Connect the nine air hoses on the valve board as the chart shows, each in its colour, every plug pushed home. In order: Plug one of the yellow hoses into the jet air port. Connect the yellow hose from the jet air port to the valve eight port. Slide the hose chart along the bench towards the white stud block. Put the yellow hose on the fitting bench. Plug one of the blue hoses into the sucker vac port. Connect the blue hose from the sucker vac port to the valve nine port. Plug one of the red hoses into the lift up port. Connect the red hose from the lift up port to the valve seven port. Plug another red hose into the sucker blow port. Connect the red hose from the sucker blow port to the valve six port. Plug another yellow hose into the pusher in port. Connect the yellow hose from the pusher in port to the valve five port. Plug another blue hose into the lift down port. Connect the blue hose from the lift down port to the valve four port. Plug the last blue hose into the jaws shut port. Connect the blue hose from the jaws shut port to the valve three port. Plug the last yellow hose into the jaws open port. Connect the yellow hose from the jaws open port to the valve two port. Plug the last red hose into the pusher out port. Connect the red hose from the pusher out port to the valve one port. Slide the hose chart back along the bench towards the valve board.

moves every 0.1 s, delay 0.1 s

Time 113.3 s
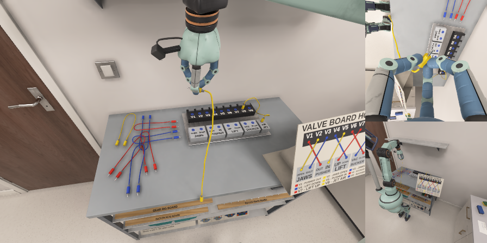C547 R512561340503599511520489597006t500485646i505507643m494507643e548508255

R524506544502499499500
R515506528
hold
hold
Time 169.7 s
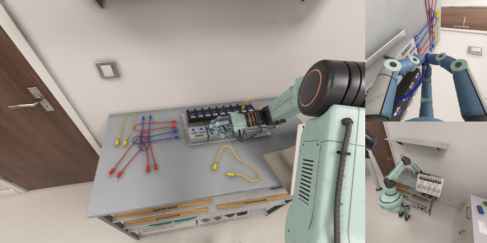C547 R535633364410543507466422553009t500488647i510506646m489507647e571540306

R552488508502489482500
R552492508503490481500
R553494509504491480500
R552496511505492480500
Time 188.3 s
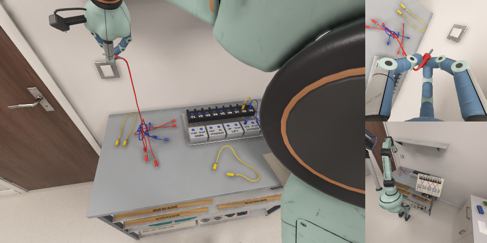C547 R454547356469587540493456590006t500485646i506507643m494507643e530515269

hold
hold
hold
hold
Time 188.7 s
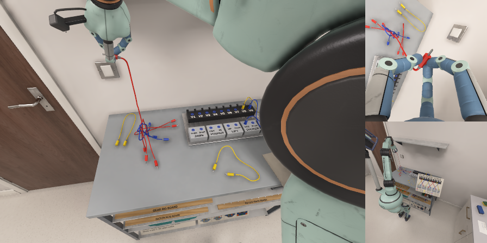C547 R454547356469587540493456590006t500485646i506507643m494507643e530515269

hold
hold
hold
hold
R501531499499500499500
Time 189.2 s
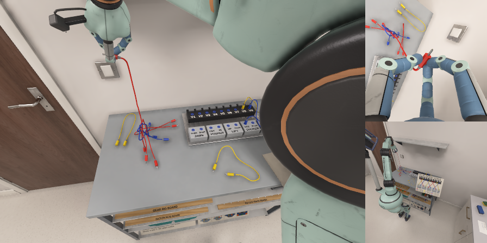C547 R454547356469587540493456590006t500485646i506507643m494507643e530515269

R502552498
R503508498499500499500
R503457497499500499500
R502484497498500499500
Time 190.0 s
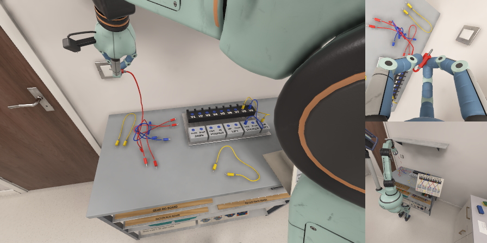C547 R455554354471588537492459591006t500485646i506507643m494507643e532514268

R502532498
R502503498499500499500
R503452497499500499500
R502453497499500499500
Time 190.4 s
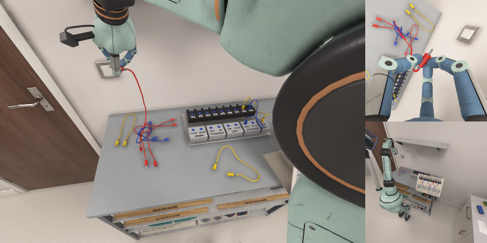C547 R456551353472589535491461592006t500485646i506507643m494507643e531514268

R500483499
hold
hold
hold
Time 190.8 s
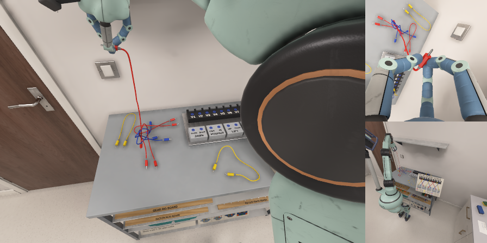C547 R457539352473590534491462592006t500485646i506507643m494507643e528517271

hold
hold
hold
hold
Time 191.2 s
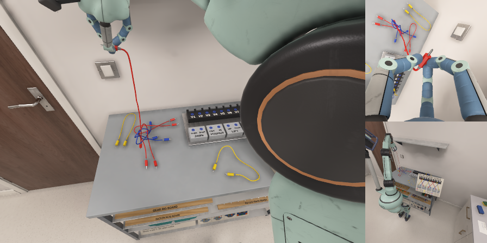C547 R457539352473590534491462592006t500485646i506507643m494507643e528517271

hold
R501533498
R502565496501500501500
R504527493
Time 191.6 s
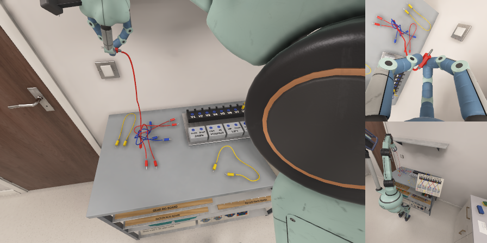C547 R457545352473590534491462592006t500485645i506507643m494507643e530515269

R504457492501500501500
R503441493501500501500
R502498494
R502546495501500501500
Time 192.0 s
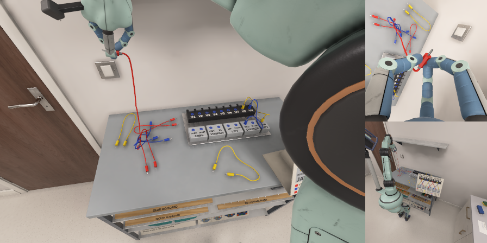C547 R458540349472589536492460591006t500485646i506507643m494507643e532514267

R503511493
R504447493501500501500
R503446493
R502509494501500501500
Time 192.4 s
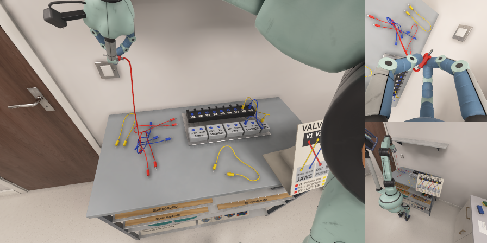C547 R459539347470588537492459591006t500485645i506507643m494507643e534512264

R502547495
R504507493
R504448494501500501500
R503432495
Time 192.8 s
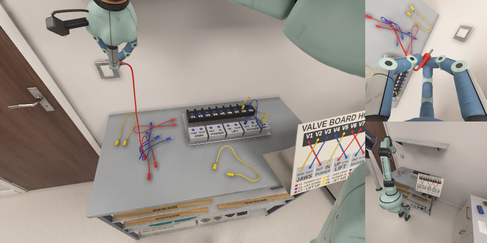C547 R460542344469587538493458590006t500485645i506507643m494507643e538510260

R501462497
hold
R500500500
hold
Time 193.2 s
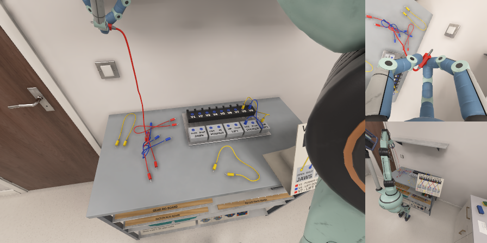C547 R461525343469587539493457590006t500485645i506507643m494507643e534512264

hold
hold
hold
hold
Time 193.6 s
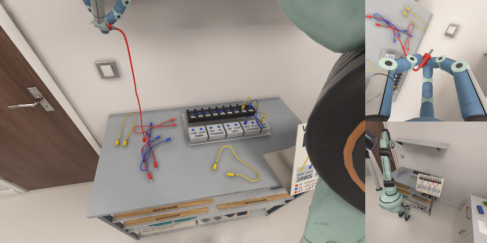C547 R461524343469587539493457590006t500485645i506507643m494507643e534512264

hold
hold
hold
hold
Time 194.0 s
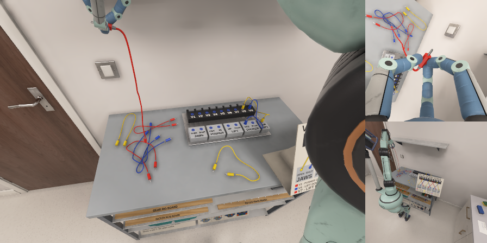C547 R461524343469587539493457590006t500485645i506507643m494507643e534512264

hold
hold
hold
hold
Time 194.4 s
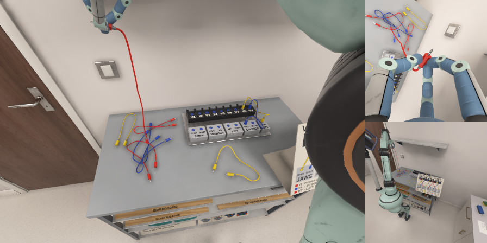C547 R461524343469587539493457590006t500485645i506507643m494507643e534512264

hold
hold
hold
hold
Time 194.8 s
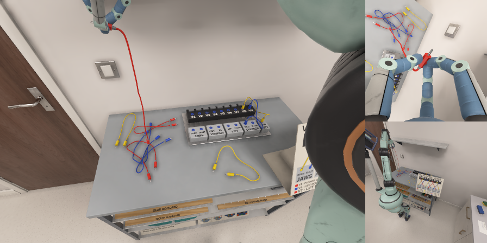C547 R461524343469587539493457590006t500485645i506507643m494507643e534512264

hold
hold
hold
hold
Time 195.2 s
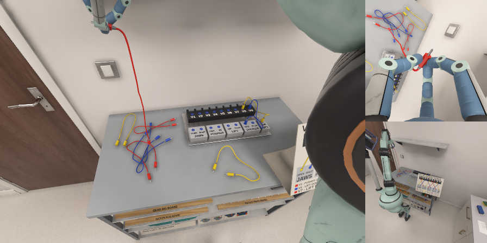C547 R461524343469587539493457590006t500485645i506507643m494507643e534512264

hold
hold
hold
hold
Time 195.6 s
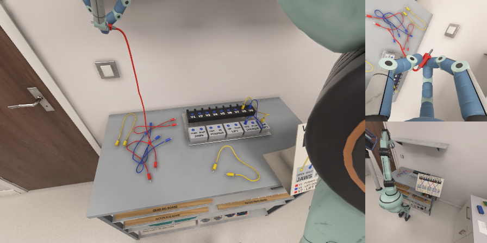C547 R461524343469587539493457590006t500485645i506507643m494507643e534512264

hold
hold
hold
hold
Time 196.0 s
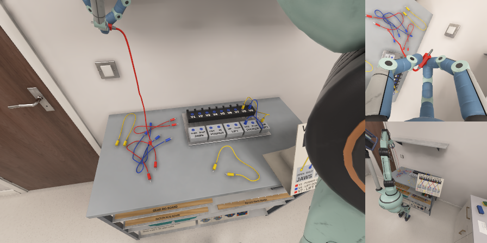C547 R461524343469587539493457590006t500485645i506507643m494507643e534512264

hold
hold
hold
hold
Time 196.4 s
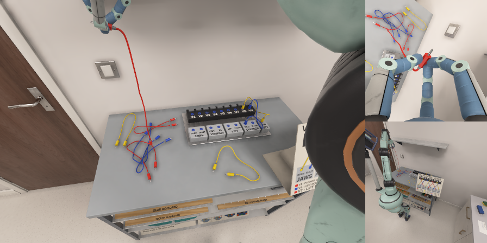C547 R461524343469587539493457590006t500485645i506507643m494507643e534512264

hold
hold
hold
hold
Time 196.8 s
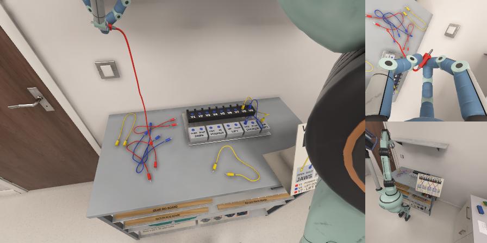C547 R461524343469587539493457590006t500485645i506507643m494507643e534512264

hold
hold
hold
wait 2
R508509500497500498500
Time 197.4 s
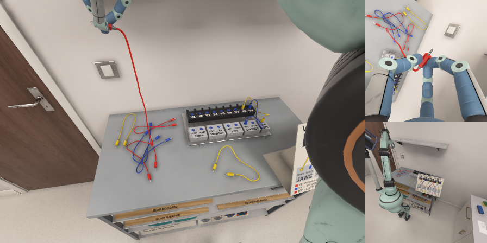C547 R461524343469587539493457590006t500485645i506507643m494507643e534512264

R516519499494500495500
R519524499493500494500
R519524499493500494500
R519524499493500494500
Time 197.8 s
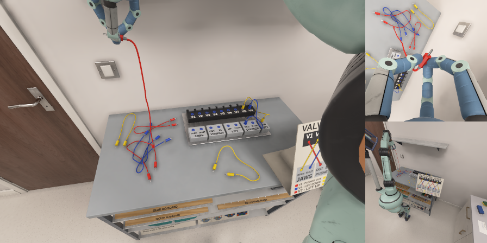C547 R466531342474591533491463593006t500485645i506507643m494507643e536512263

R519524499493500494500
R518523498493500494500
R518523499494500493500
R519524499494500493500
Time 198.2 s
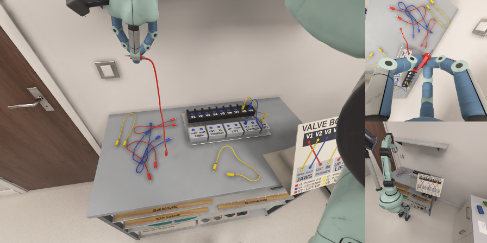C547 R475542341481595523488474596006t500485645i506507643m494507643e538511263

R519524499493500494500
R519524499493500494500
R520525500494500494500
R522533502496501495500
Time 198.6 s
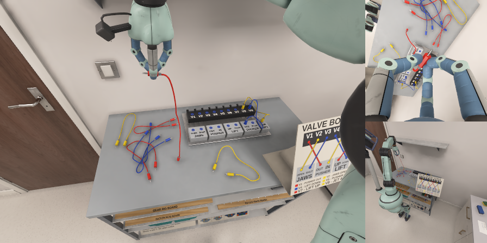C547 R483552341490599514486485598006t500485645i506507643m494507643e539511263

R526542505499502496500
R528546507501502497500
R527546507501501497500
R524547508501500497500
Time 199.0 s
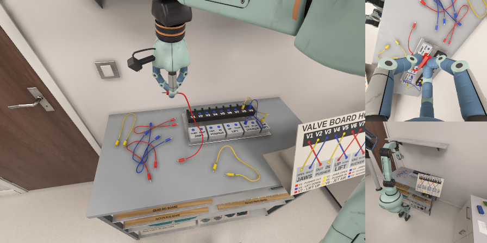C547 R494569342496599511487488599006t500485645i506507643m494507643e543510261

R523548508501501497500
R522548508501501497500
R521549509
R520550509500500498500
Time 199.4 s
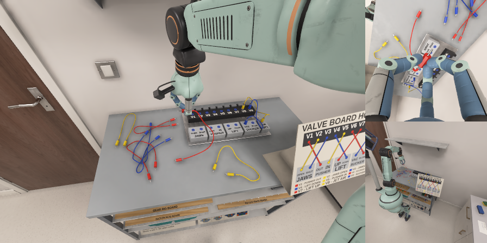C547 R505590345500599512488488599006t500485645i506507643m494507643e544510262

R519550510500500497500
R517548512
R517548515501500498500
R516546521501500498500
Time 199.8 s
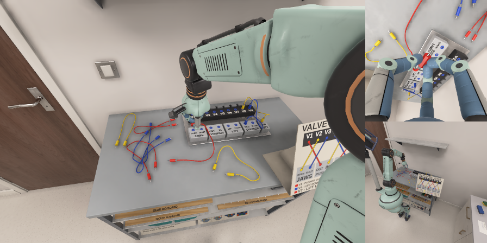C547 R513612350503599512487489599006t500485645i506507643m494507643e542513270

R513545527500500498500
R509544531
R506545530500499499500
R503548522
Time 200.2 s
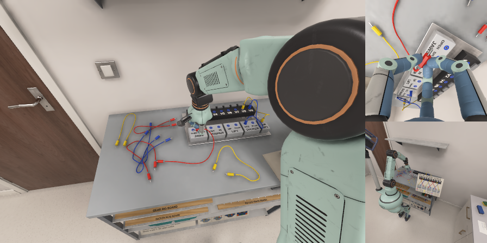C547 R519632360506599511487490599006t500485645i506507643m494507643e539521285

R502548513500500499500
R501530505
R500510501
hold
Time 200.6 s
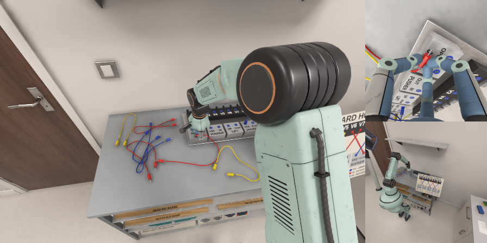C547 R520650367507599510486491599006t500485645i506507643m494507643e536531297

hold
hold
hold
R499500500
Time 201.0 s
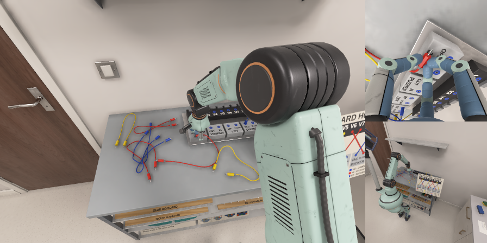C547 R520650367507599511486490599006t500485645i506507643m494507643e536531297

R499500501
hold
hold
hold
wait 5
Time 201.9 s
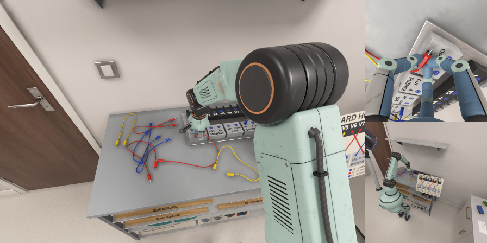C547 R520650367507599511486490599006t500485645i506507643m494507643e536531297

hold
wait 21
R500500500500499501500t500514493i490491493m510491492
R500501500t500508496i497495497m503495497
R500501500501499501500t500500499i506500502m494500502
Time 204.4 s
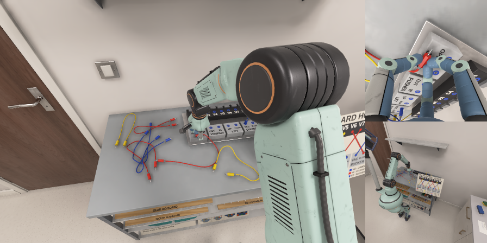C547 R520650367506599511486490598006t500485646i506507643m494507643e536531297

R500501500502499502500t500496501i510502504m490502504
R501500499506498510500i512503504m489503504
R502500497511496518500t500497501i511502503m490503503
R504500497513496519500i508502502
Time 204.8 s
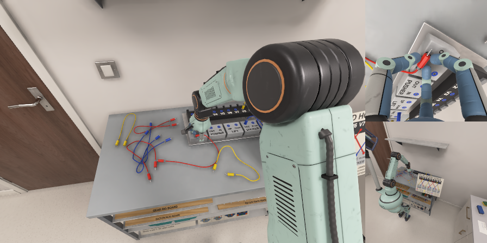C547 R520650367495598517485482597020t500481646i515509646m485509646e538529295

R505500499511496516500i501500500m499500500
R504500500509496514500t500501500i498500500
R503501499508496514500t500501500
R503501498508494515500m501499500
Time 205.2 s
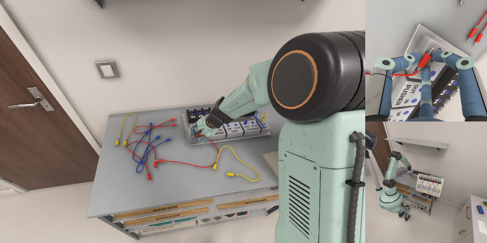C547 R521650366472591531486464592024t500481647i518510647m483510647e545526292

R503501499510492517500m501499500
R503502500511491519500
R503503500512488521500m500499500
R503503500514485523500
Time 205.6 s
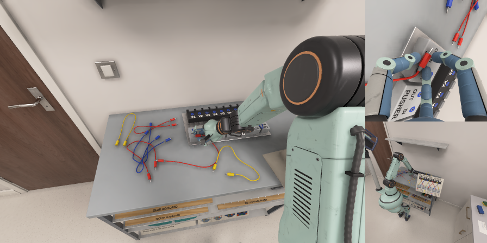C547 R521650366446575538487448584022t500481647i517510647m485510646e551528295

R504504499515483524500
R504504499514482524500m499499500
R503505498514480523500
R503506497514479521500m499500500
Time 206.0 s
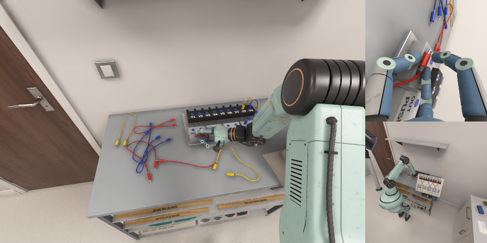C547 R522651365417544533489427568022t500481647i517510647m484509646e563541308

R502504497509486513500m499501500
R500502498
hold
R499500499500499501500
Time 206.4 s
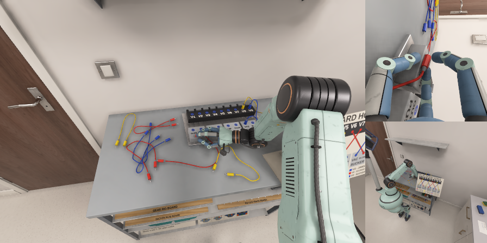C547 R522652364407527523491419558022t500481647i517510647m484510646e569555316

hold
hold
hold
Rt500505500i495497500m504498500
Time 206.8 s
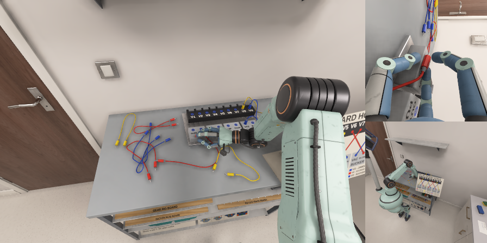C547 R522652364406527523491419558023t500481647i517510647m483510646e569555316

hold
Rt500505500i495497500m504497500
Rt500505500i495497500m504497500
Rt500505500i495497500m504497500
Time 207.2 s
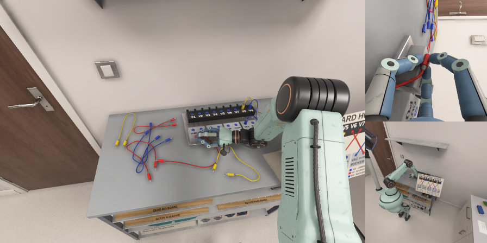C547 R522652364406527523491419558013t500486647i512507647m487508647e569555316

Rt500500499i495497500m500499500
Rt500503499i496498498m503497498
Rt500507496i492495494m509494494
Rt500510495i490494493m512493493
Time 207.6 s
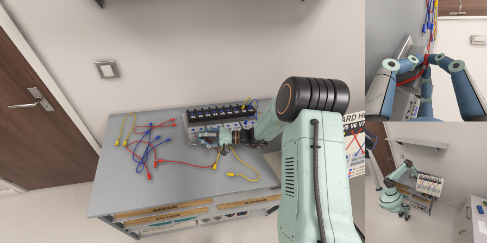C547 R522651364406527523491419558010t500487647i509506648m487508647e569555316

Rt500509496
Rm510494495
Rm510493495
hold
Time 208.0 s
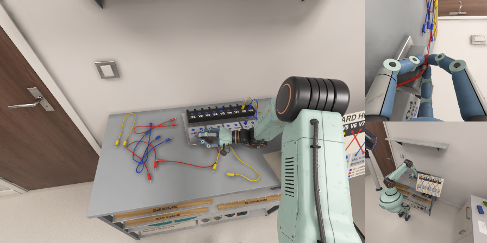C547 R522652364406527523491419558008t500488647i509505647m488508646e569555316

hold
R502485498492494497500
R505471497483488494500
R511470499478485490500
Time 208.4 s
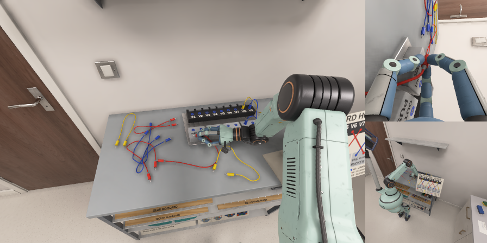C547 R523647364406531515485424563008t500488647i509505647m488507647e569553315

R517476502477485486500t500509495i489494493m512492493
R523483505477487481500t500511495i488493493m513491492
R526489506478489477500t500511494i487493492m514491491
R527494507480492474500
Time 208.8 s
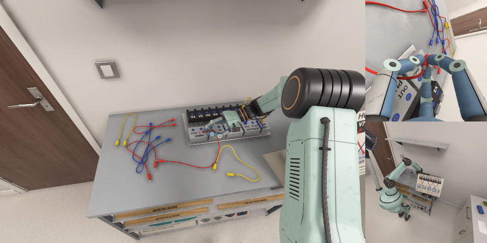C547 R531639364416551483457455578008t500488647i509505646m488507647e567548312

R527497508483495471500
R527499508487498469500m513490492
R526499508490501468500
R524499509495503468500
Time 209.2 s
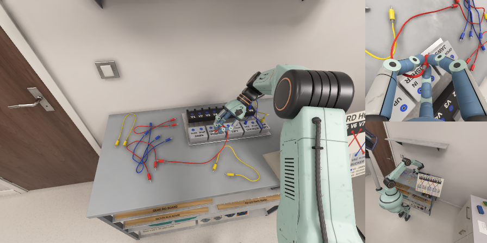C547 R544638366444575464442497582008t500489646i509505646m488507646e565550313

R523499511498505467500
R521498514502508467500
R517499518506509468500
R512501521509510469500
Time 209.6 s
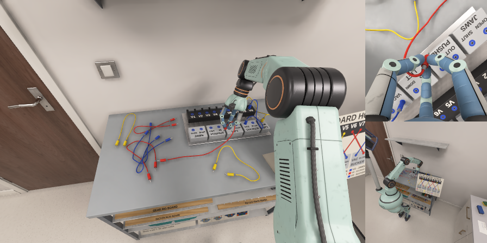C547 R555638372481592466456522587008t500489646i509505646m488507646e559547313

R507503523513512470500
R504508523516513472500
R502512519517511476500
R501509512512507486500
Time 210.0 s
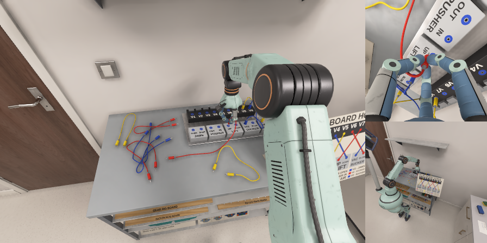C547 R559641382517597484481519596008t500489646i509505646m488507646e551545312

R500503504505502495500
hold
hold
hold
hold
